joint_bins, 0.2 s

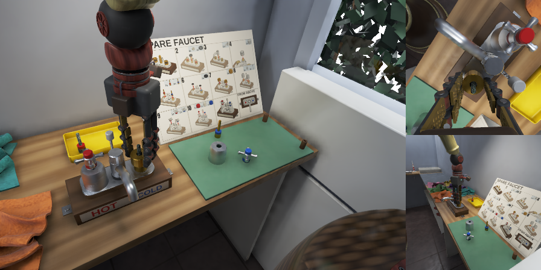R joints -33 21 40 91 0 27 -118, 478 289 966, 0 1 -100, 49 87 1, 39. Torso joints 380. Camera 57 256 1350, 76 -20 -62, -19 -98 9

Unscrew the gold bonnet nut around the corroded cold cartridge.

128 128 128 128 126 129 86 104 128
